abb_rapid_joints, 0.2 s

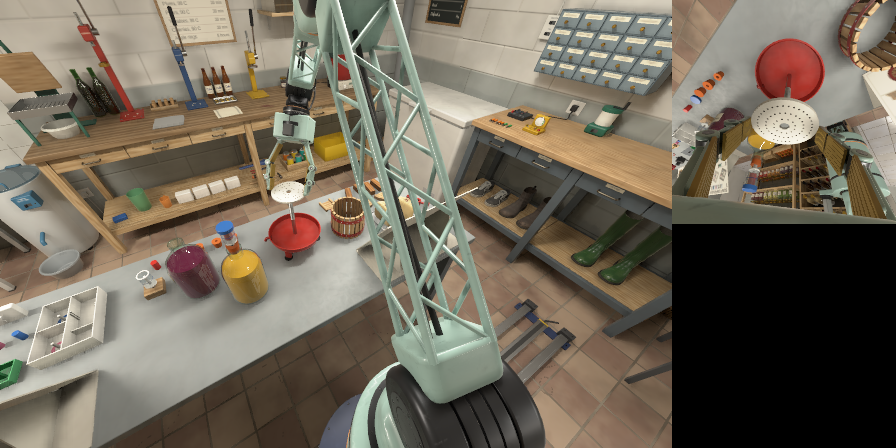R joints 12 45 84 18 81 25, 763 -52 1063, -40 40 -83, -71 -71 0, 122. Torso joints 155. Camera 51 169 1588, 62 -36 -70, -50 -86 0
MoveAbsJ [12.1,45.4,83.9,18.0,80.7,25.3], vmax, fine, tool0;
g_MoveTo 122.4;
Set_torso [155.0];

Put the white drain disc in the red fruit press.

MoveAbsJ [12.0,45.8,84.4,18.1,79.9,25.1], vmax, fine, tool0;
g_MoveTo 108.0;
